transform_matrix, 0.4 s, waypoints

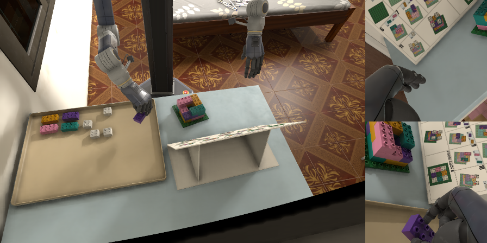R 534 -45 98, 19 -8 -98, 37 93 0, 13, tips 19 28 124, 16 68 125, 6 45 63, -10 42 56, -22 42 51. L 303 411 132, 0 0 -100, -100 0 0, 96, tips 15 12 123, 21 -106 124, 4 -106 125, -12 -107 122, -28 -104 102. Base. Camera 1063 81 836, -55 4 -84, 2 100 4
right matrix: -0.908 0.371 0.195 0.534 0.362 0.929 -0.080 -0.045 -0.211 -0.003 -0.978 0.098; gripper: 0.013; thumb: 0.019 0.028 0.124; index: 0.016 0.068 0.125; middle: 0.006 0.045 0.063; ring: -0.010 0.042 0.056; little: -0.022 0.042 0.051
left matrix: 0.001 -1.000 -0.004 0.303 -1.000 -0.001 0.002 0.411 -0.002 0.004 -1.000 0.132; gripper: 0.096; thumb: 0.015 0.012 0.123; index: 0.021 -0.106 0.124; middle: 0.004 -0.106 0.125; ring: -0.012 -0.107 0.122; little: -0.028 -0.104 0.102
base: 0.000 0.000 0.000

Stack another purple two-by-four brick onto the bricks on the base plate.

right matrix: -0.977 0.067 0.203 0.512 0.064 0.998 -0.019 0.038 -0.204 -0.006 -0.979 0.107; gripper: 0.000; thumb: 0.019 0.059 0.111; index: 0.020 0.037 0.112; ring: -0.011 0.043 0.056
left matrix: 0.001 -1.000 -0.004 0.303 -1.000 -0.001 0.003 0.411 -0.003 0.004 -1.000 0.132; ring: -0.013 -0.107 0.122
base: 0.000 0.000 0.001
